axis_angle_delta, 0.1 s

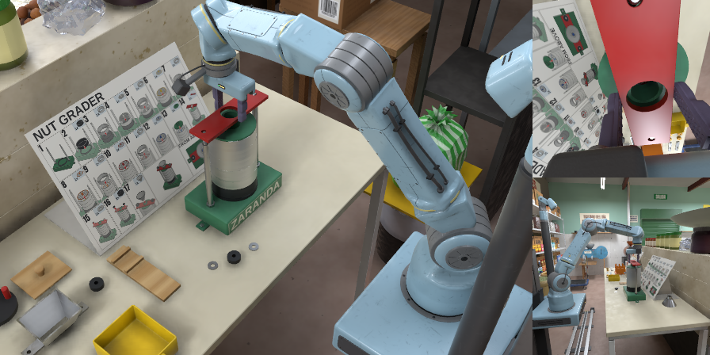R 581 80 262, 0 1 -100, -100 -1 0, 51. Base. Camera -158 844 1091, 45 -55 -70, -78 -63 0

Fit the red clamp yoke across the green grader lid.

position: 0.0 0.0 -0.5; rotation: -0.29 0.43 -0.86 0.2; gripper: 4.2
base: 0.0 0.0 0.0
